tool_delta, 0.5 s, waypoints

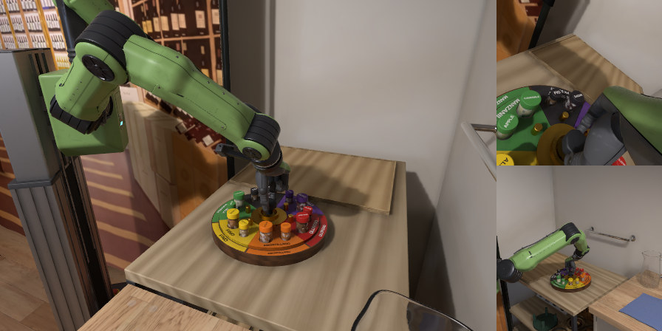R 44 369 658, 0 100 0, 39 -1 92, 18, tips 16 24 125, 15 70 126, 6 45 70, -10 42 62. Base. Camera 444, -1 38 92, 100 2 0

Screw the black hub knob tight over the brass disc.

R501500500500500500497t479504500i519496500m500500499r500500500
